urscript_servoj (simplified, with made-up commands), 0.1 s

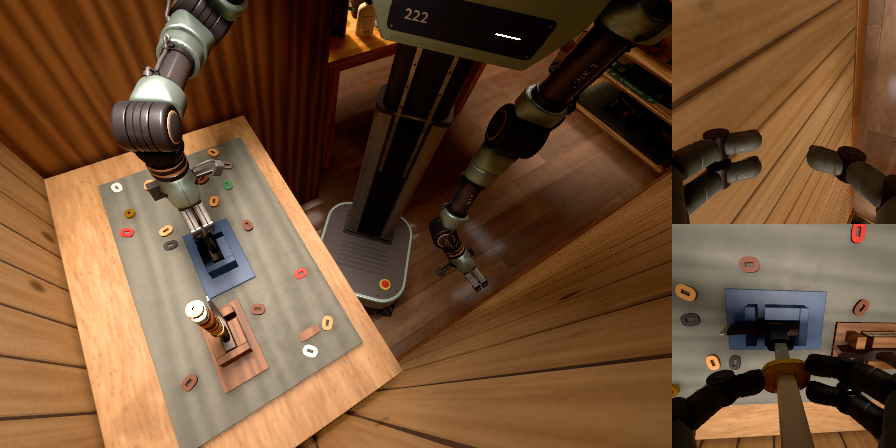R joints -10 47 112 47 -90 -34, 392 -397 963, 8 4 -100, 64 76 8, 29, tips 0 -23 129, 12 23 130, -12 24 130. L joints -7 -7 31 -85 -51 106, 201 331 629, 18 71 -69, -77 -33 -54, 33, tips 0 26 130, 12 -24 131, -12 -24 131. Torso joints 858. Base. Camera 646 -92 1547, -49 -4 -87, -24 97 9
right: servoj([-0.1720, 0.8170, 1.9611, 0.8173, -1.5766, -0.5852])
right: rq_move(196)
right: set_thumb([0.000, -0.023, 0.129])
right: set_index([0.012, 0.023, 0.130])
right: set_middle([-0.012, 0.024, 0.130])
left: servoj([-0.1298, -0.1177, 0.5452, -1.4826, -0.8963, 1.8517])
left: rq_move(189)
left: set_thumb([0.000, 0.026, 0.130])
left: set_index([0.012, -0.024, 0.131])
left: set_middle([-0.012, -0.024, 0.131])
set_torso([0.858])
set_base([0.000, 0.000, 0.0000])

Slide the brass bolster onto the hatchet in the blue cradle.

right: servoj([-0.1721, 0.8158, 1.9598, 0.8164, -1.5754, -0.5865])
right: rq_move(226)
right: set_thumb([0.000, -0.011, 0.124])
right: set_index([0.012, 0.012, 0.125])
right: set_middle([-0.012, 0.012, 0.124])
left: set_thumb([0.000, 0.025, 0.129])
set_base([0.000, 0.000, 0.0003])
